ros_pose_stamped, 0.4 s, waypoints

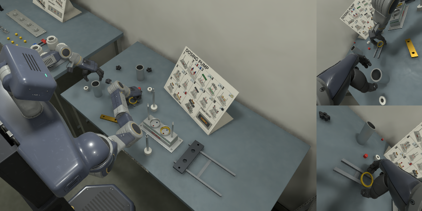R 560 150 883, 0 0 -100, 100 -1 0, 61, tips 15 9 125, 23 85 126, 6 85 125, -10 40 66, -22 39 60. L 461 357 997, 0 0 -100, -77 64 0, 58, tips 15 -10 125, 24 -83 125, 6 -84 126, -10 -40 66, -22 -39 59. Base. Camera -69 -629 2123, 45 41 -79, 67 -74 0
right_pose: {position: {x: 0.5603, y: 0.1497, z: 0.8828}, orientation: {x: -0.711, y: -0.704, z: 0.002, w: 0.001}}
right_gripper: {position: 0.0615}
right_thumb: {thumb_x: 0.0149, thumb_y: 0.0086, thumb_z: 0.1247}
right_index: {index_x: 0.0234, index_y: 0.0853, index_z: 0.1258}
right_middle: {middle_x: 0.0060, middle_y: 0.0848, middle_z: 0.1253}
right_ring: {ring_x: -0.0100, ring_y: 0.0401, ring_z: 0.0661}
right_little: {little_x: -0.0217, little_y: 0.0392, little_z: 0.0598}
left_pose: {position: {x: 0.4607, y: 0.3572, z: 0.9969}, orientation: {x: 0.425, y: -0.905, z: 0.001, w: 0.001}}
left_gripper: {position: 0.0580}
left_thumb: {thumb_x: 0.0151, thumb_y: -0.0102, thumb_z: 0.1249}
left_index: {index_x: 0.0236, index_y: -0.0828, index_z: 0.1255}
left_middle: {middle_x: 0.0063, middle_y: -0.0835, middle_z: 0.1255}
left_ring: {ring_x: -0.0099, ring_y: -0.0403, ring_z: 0.0659}
left_little: {little_x: -0.0216, little_y: -0.0394, little_z: 0.0593}
base: {forward: 0.0000, left: 0.0000, turn_left: 0.000}

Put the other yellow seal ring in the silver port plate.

right_pose: {position: {x: 0.5603, y: 0.1498, z: 0.8833}, orientation: {x: -0.711, y: -0.704, z: 0.002, w: 0.001}}
right_gripper: {position: 0.0497}
right_thumb: {thumb_x: 0.0150, thumb_y: 0.0149, thumb_z: 0.1247}
right_index: {index_x: 0.0234, index_y: 0.0797, index_z: 0.1258}
right_middle: {middle_x: 0.0059, middle_y: 0.0772, middle_z: 0.1253}
right_ring: {ring_x: -0.0100, ring_y: 0.0401, ring_z: 0.0663}
right_little: {little_x: -0.0209, little_y: 0.0392, little_z: 0.0597}
left_gripper: {position: 0.0582}
left_thumb: {thumb_x: 0.0151, thumb_y: -0.0095, thumb_z: 0.1250}
left_index: {index_x: 0.0236, index_y: -0.0830, index_z: 0.1255}
left_middle: {middle_x: 0.0063, middle_y: -0.0844, middle_z: 0.1255}
left_ring: {ring_x: -0.0100, ring_y: -0.0402, ring_z: 0.0655}
left_little: {little_x: -0.0209, little_y: -0.0389, little_z: 0.0594}
base: {forward: 0.0002, left: 0.0002, turn_left: 0.000}
